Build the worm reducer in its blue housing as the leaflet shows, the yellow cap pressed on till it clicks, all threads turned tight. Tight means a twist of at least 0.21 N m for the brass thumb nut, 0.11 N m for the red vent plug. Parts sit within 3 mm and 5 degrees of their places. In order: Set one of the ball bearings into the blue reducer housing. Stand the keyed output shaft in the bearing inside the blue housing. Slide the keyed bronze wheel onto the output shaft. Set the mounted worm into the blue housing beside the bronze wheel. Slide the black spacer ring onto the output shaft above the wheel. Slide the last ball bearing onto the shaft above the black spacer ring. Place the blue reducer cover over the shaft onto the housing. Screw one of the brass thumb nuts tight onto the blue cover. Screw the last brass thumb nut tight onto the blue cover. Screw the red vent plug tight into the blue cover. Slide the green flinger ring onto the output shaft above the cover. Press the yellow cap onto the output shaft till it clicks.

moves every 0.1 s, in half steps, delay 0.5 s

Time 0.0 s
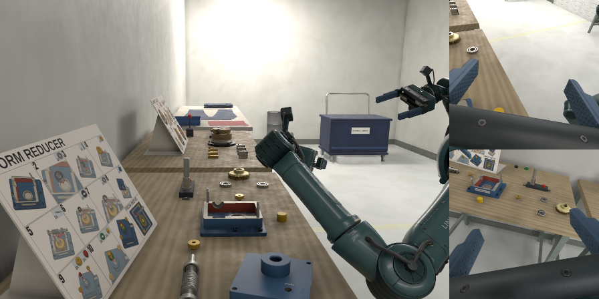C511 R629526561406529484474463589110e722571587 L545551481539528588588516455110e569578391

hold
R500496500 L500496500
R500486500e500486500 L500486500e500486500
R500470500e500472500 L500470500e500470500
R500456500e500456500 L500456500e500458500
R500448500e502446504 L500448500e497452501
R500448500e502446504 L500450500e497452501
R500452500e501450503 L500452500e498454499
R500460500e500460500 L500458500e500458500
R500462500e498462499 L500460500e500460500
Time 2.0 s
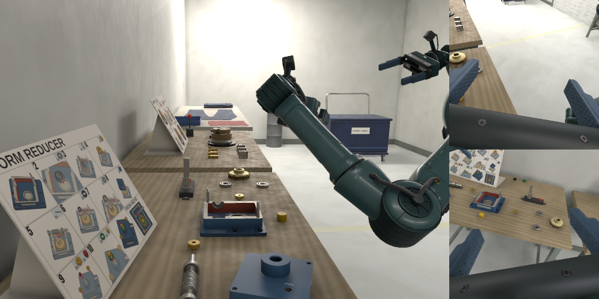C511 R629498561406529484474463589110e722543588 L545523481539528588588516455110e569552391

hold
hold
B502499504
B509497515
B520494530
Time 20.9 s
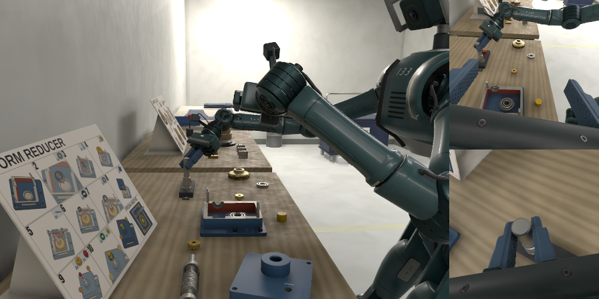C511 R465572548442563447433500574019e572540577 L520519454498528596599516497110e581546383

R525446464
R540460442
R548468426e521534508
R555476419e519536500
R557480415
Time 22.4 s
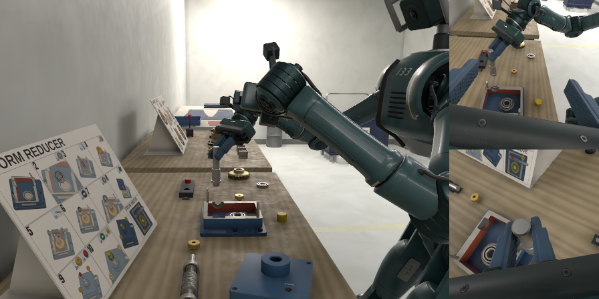C511 R492555509443563448433500574019e579551579 L520519454498528596599516497110e581546383

R512518484
R504506493e505508491
hold
hold
R499508502
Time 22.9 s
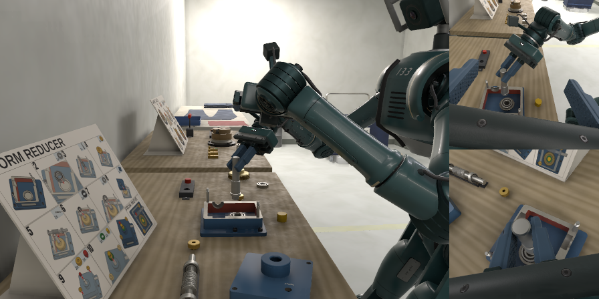C511 R504559490443563448433500574019e580557571 L520519454498528596599516497110e581546383

R500518500
R500528500500498500500
R500528500
R500524500
R500518500
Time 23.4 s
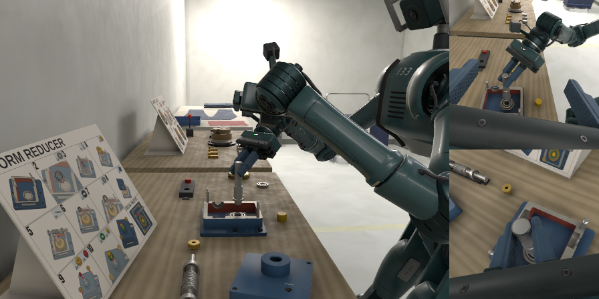C511 R505561489443563447432500574019e581559569 L520519454498528596599516497110e581546383

R502514501
R502514501
R500514500
R501518498
hold
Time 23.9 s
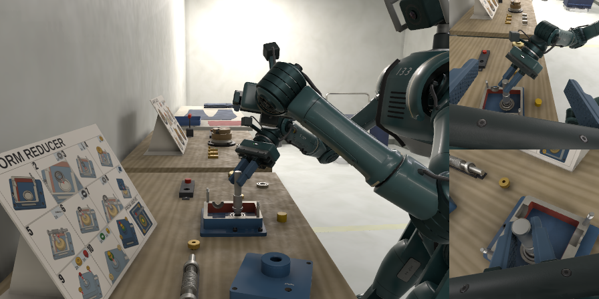C511 R505568489443563447432500573019e583561570 L520520454498528596599516497110e581546383

hold
R500502500500500500500
hold
R500498500
hold
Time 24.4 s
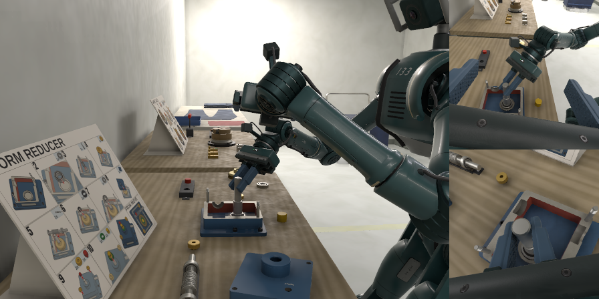C511 R505572489443563447432500573019e585562570 L520519454498528596599516497110e581546383

hold
hold
R500500500500500500514
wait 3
R502500501
R512486512
R525470527
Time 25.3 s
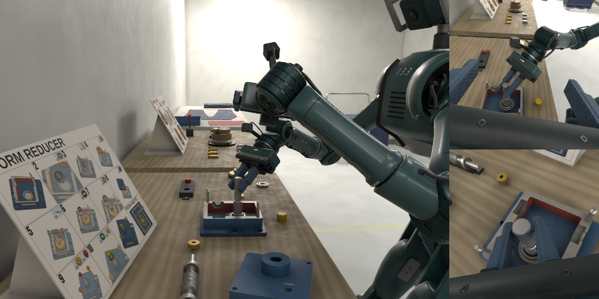C511 R505571489443563447432500573029e585563570 L520519454498528596599516497110e581546383

R535460535
R536458536500500500531
R528470543
R516488554500498500500
R509504573501496498500
R505508592502494497500
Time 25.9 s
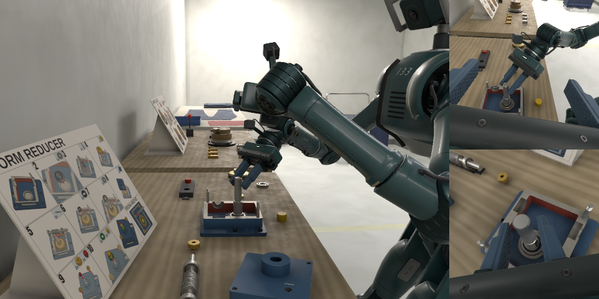C511 R508568491443563447432500573033e586563573 L520520454498528596599516497110e581546383

R504514605502492497500
R502514607502492497500
R502516607504494498500
R502516604503494499500
R501516606501494498500
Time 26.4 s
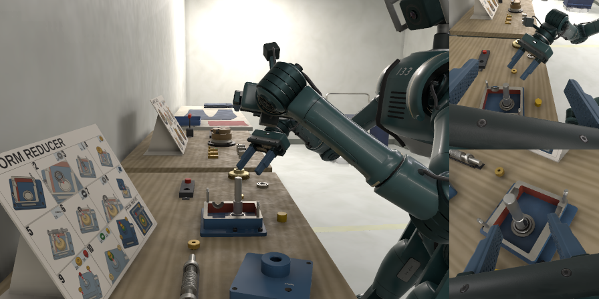C511 R514563505443563447431499572063e590562584 L520519454498528596599516497110e581546383

R500518608502494497500
R500516608502494497500e536484536
R501518606504494498500
R502518604504494498500
R501518606504494498500
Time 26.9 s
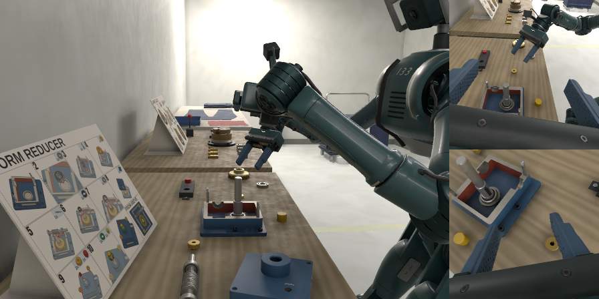C511 R515566532448565445427499568064e601557602 L520519454498528596599516497110e581546383

R500518608501494498500
R501518606501494498500
R502518604504494498500
R501520606504494498500
R499520605504494498500
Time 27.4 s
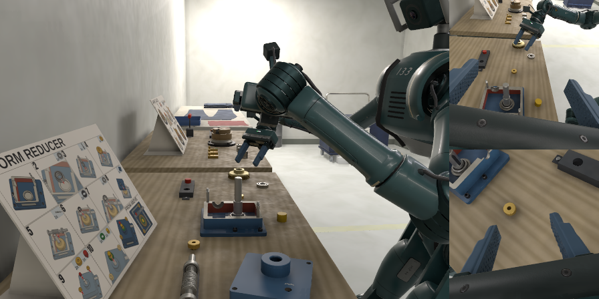C511 R515571560453568444423499564064e611552612 L521519454498528596599516497110e581546383

R498520602
R499518582501498498500
R499518558
R498512529
hold
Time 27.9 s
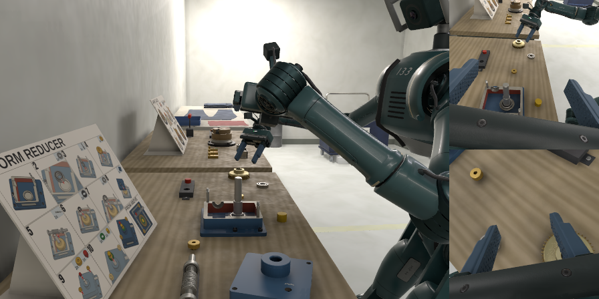C511 R515576588457570442419499559064e613548617 L521519454498528596599516497110e581546383

hold
R500500500
hold
R492510490500506500500
R481524477500512500487
